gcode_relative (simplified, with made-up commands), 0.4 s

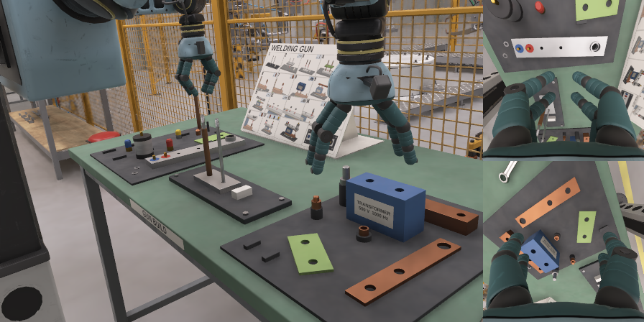R 335 -383 166, 0 0 -100, -85 53 0, 112, tips 19 -66 131, 19 66 131, -19 66 131, -19 -66 131. L 429 230 186, -1 -2 -100, 99 -11 -1, 25, tips 19 20 131, 19 -21 131, -19 -21 131, -19 20 131. Base. Camera -129 -778 381, 52 79 -33, 81 -58 -9

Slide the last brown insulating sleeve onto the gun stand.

T2 G91 G1 X48.0 Y96.6 Z-10.9 A0.5 B-0.3 C-3.1 S24.7
